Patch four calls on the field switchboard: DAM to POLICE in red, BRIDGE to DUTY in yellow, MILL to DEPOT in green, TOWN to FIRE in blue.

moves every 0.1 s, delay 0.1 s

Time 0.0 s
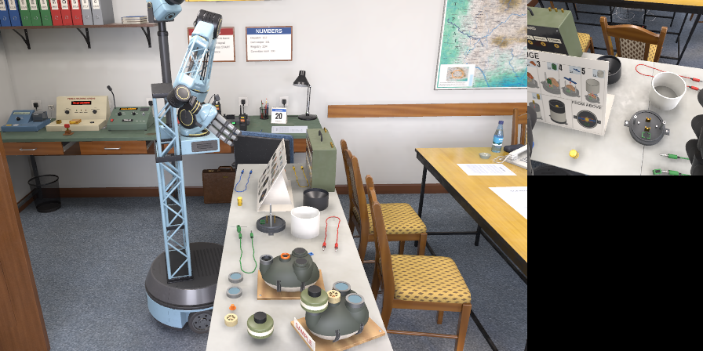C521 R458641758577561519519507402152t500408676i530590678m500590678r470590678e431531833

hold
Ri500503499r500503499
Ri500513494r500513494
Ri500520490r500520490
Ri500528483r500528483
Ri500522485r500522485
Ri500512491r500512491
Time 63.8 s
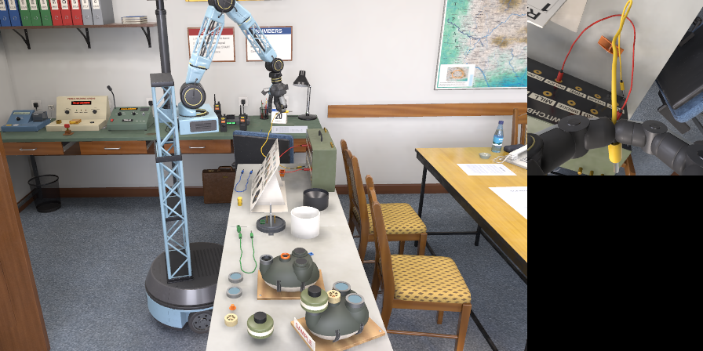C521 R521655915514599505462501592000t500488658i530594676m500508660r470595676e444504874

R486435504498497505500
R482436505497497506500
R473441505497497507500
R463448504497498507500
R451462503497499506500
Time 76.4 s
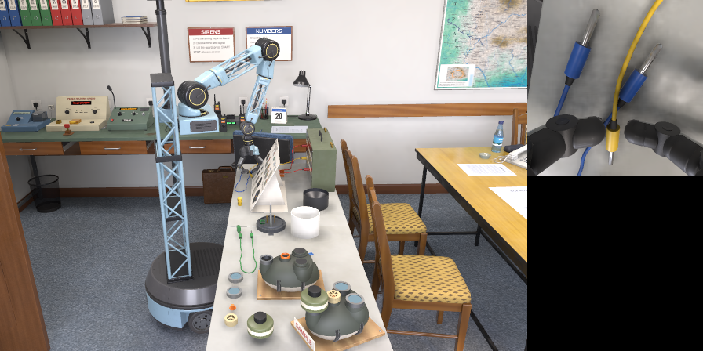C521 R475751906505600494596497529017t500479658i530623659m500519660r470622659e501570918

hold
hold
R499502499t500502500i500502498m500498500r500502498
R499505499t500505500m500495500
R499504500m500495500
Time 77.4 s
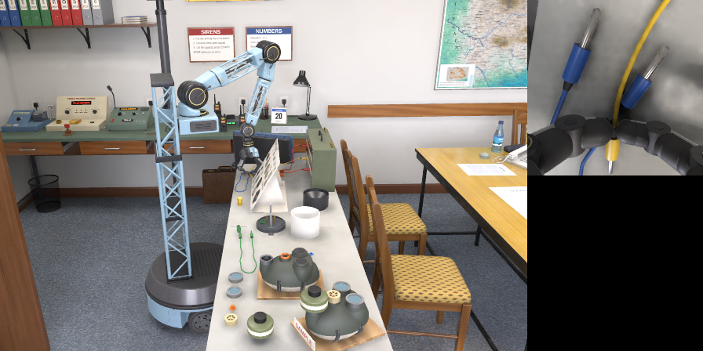C521 R475753906505600494596497529001t500486659i530622659m500510660r470621660e502573919

Rt500500499m500499499
Rt500507495i500501499m500488493r500502498
R500498499t500513491i500497502m500478485r500498501
R500494500t500518488i500493505m500472480r500495504
R500486500i500492506r500493505
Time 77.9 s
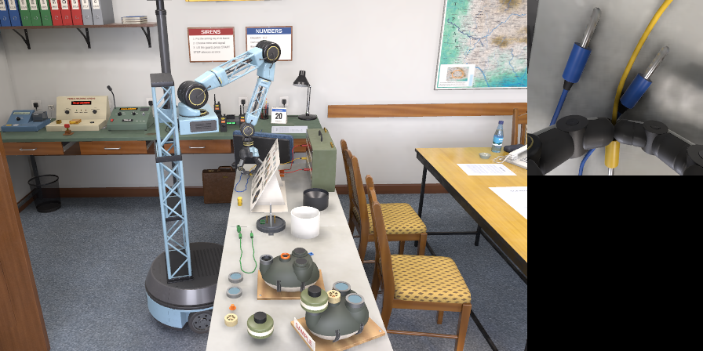C521 R475752906505600494596497529000t500488658i530616665m500508660r470615665e502572918

R501478501i500495504r500495504
R503469502499498499500i500498501r500497502
R504465503499497499500
R503475503i500499500r500500499
R501490501i500495503r500501499
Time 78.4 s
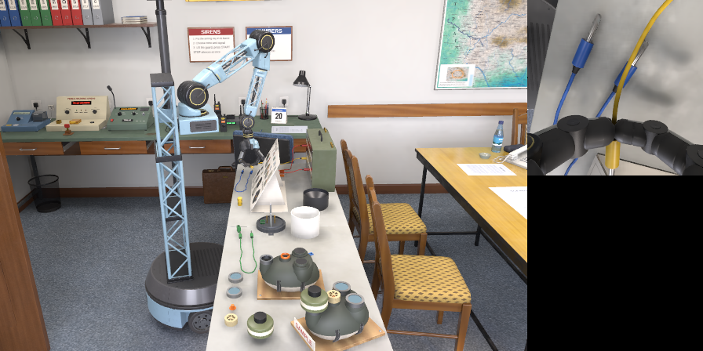C521 R476739907507600494595496532000t500488658i530608670m500508661r470606671e494559919

Ri500493504
hold
R501497500499498500500
R506481502498494500500i500496502
R511464505496490500500e456459514
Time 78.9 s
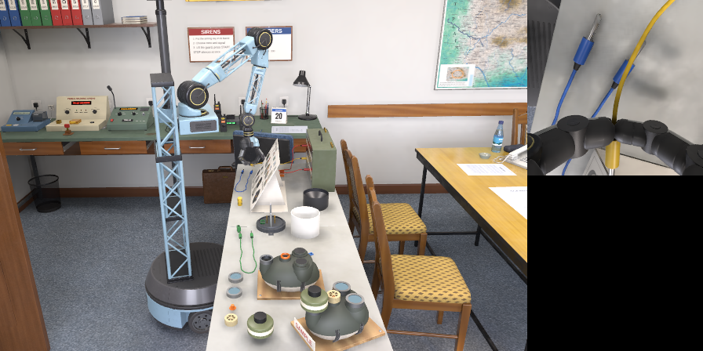C521 R477735907506600493594497535000t500488658i530601674m500508661r470603673e488552921

R514459507495487499500e445456520
R516464507495486498500i500497501e445466525
R518469506494485498500e446475527
R519471506494485499500e447480527
R520474506493484499500i500497501
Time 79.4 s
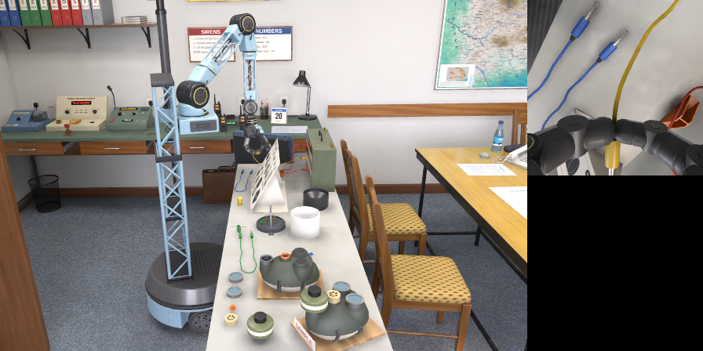C521 R484718910511599487583498555000t500488658i530597675m500508661r470603673e467537928

R523477505492482499500
R525480505492481499500
R526481504491481499500e469499519
R536481502488475500500e473506523
R551482499483466501500e478515529
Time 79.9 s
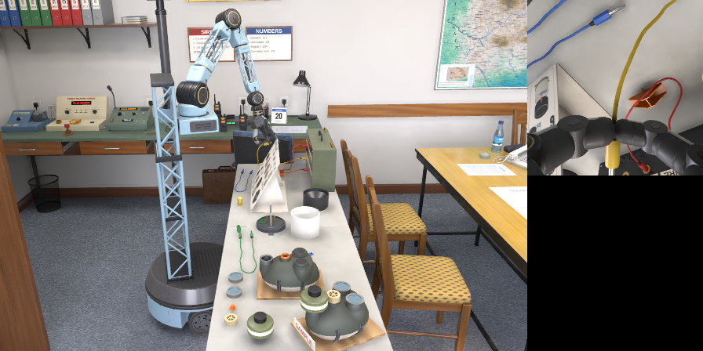C521 R496707913517596479562506578000t500488658i530594676m500508661r470603673e447532938

R562491494480462502500
R564504487480464503500
R561518480483470503500
R555530476487478502500
R545538476491486501500
